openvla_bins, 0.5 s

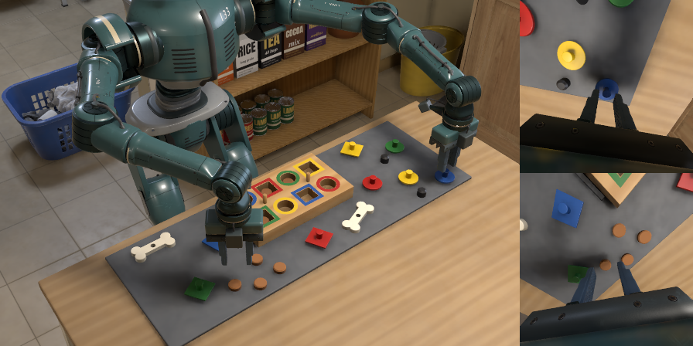R -47 174 1326, 2 75 66, 100 -2 -1, 39. L 456 -23 1578, 2 76 65, 82 -38 43, 27. Base. Camera 1073, -2 -76 -65

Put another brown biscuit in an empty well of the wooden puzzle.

125 152 136 128 128 128 91 128 128 128 128 128 128 61 128 128 128
